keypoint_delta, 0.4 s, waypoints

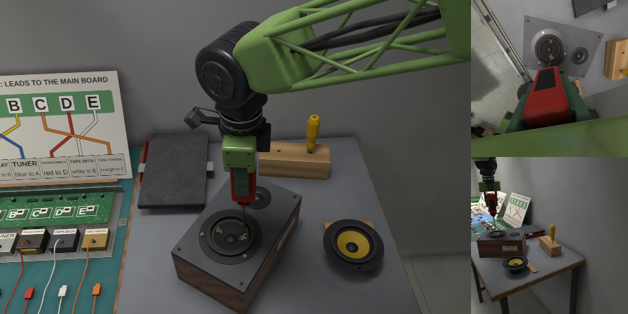R 2 530 444, 2 100 0, 10 0 100, 41. Base. Camera 840, -2 72 69, 100 2 0

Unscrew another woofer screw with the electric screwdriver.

R500524460500500508498501489 B500500500
